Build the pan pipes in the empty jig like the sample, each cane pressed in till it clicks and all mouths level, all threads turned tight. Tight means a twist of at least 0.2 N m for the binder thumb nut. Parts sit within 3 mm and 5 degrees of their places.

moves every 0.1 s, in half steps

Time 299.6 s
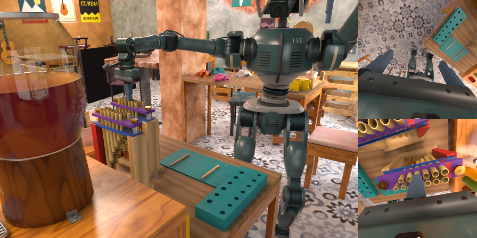C520 R444576512500600497423501564000e482522577 L621503453499600499404499529110e670476501

R498508501e501496502
R498498501e500490497
R502492503
R515490514
R524496527
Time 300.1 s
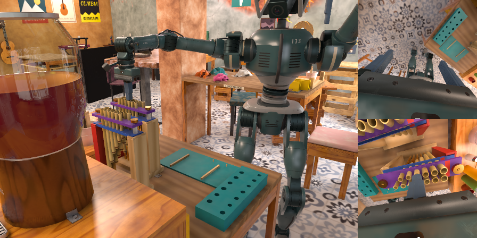C520 R445574514501600499423501564000e482521579 L620503452500600500404500529110e670477501

R518504522
R507514510
R500524500
R500534500
R498546501
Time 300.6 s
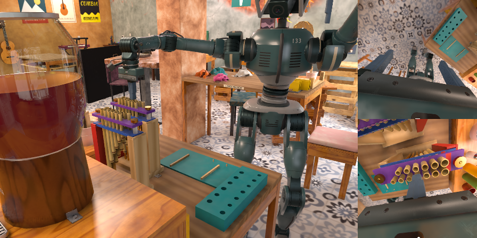C520 R448575516500600498423501564000e482523584 L621503453499600499404499529110e670476501

R497554502
hold
R497548502
R497528502
R497508502
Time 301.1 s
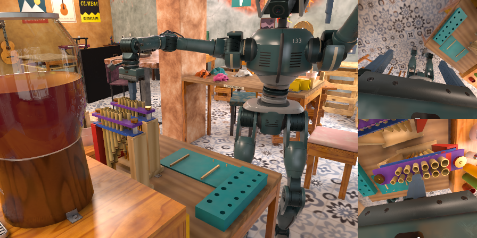C520 R448575516500600498423501564000e482523583 L621503453499600499404499529110e670477501

R497498502
R497492502
R485490513
R472496523
R477506519
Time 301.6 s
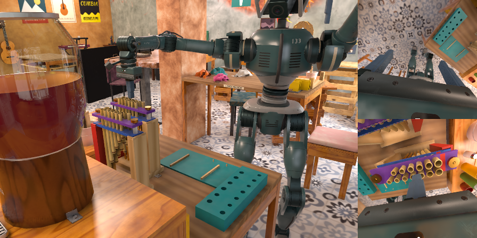C520 R445574519501600499423502564000e482523584 L620503452499600500404500529110e670477501

R490514507
R500524500
R502534499
R498546501
R498552501
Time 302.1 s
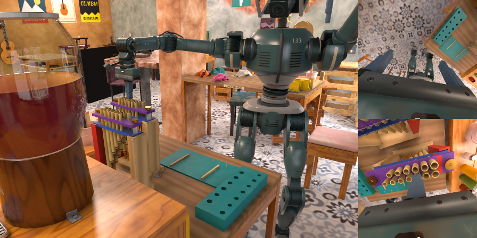C520 R443575520500600498423501564000e482524585 L621503453499600499404499529110e670476501

hold
R498548501
R498528501
R498508501
R498498501
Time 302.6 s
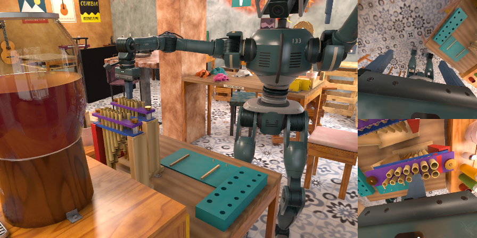C520 R443575520500600499423501564000e482524584 L620503452499600500404500529110e670477501

R498492497
R488490484
R479496471
R482506478
R491514491
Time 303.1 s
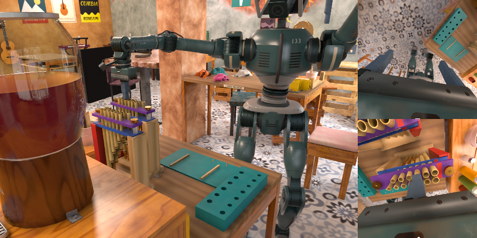C520 R440575516501600499423502564000e482523578 L620503452500600500404500529110e670477501

R498524501
R501534502
R498546501
R497552502
hold
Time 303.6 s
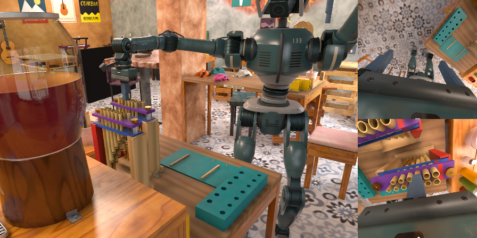C520 R440576515500600497423502564000e482523578 L621503453499600499404499529110e670476501

R498548504
R498528504
R498508504
R497498502
R497492502
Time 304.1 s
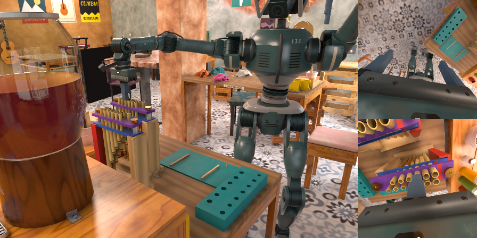C520 R440575516501600499423501564000e482523578 L620503452500600500404500529110e670477501

R486490515
R475494523
R477506519
R490514507
R500524500
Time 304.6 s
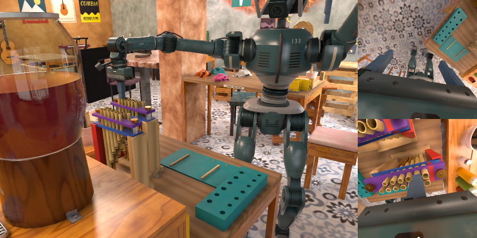C520 R436575519501600498423502564000e482523578 L620503452500600500404500529110e670477501

R503536500
R500546503
R497552502
R497552502
R497548502
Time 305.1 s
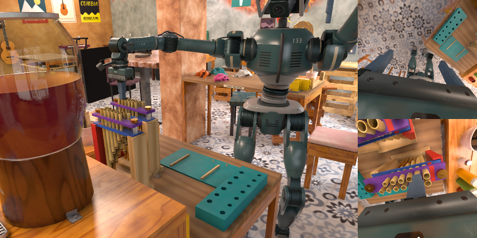C520 R436576519499600497423501564000e482524578 L621503453499600499404499529110e670476501

R498528504
R498508504
R498498501
R500492500
R503490500
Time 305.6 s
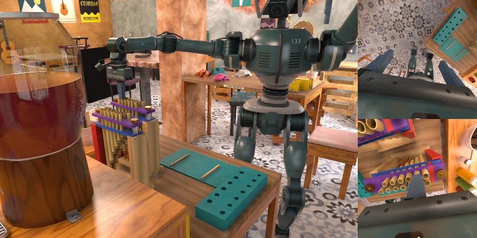C520 R436575519501600499423501564000e482524578 L620503452500600500404500529110e670477501

hold
R500500500
hold
hold
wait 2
R500502497
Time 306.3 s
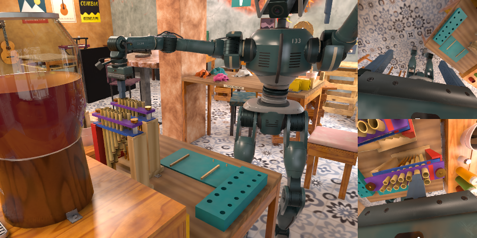C520 R436574519501600499423502564000e482523579 L620503452499600500404500529110e670477501

hold
hold
hold
R514500517
R524502530
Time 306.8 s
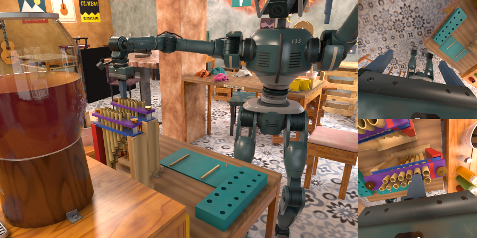C520 R438574521501600499423501564000e482524580 L620503452499600500404500529110e670477501

R517506524
R507514510
R500524500
R500536500
R498546501
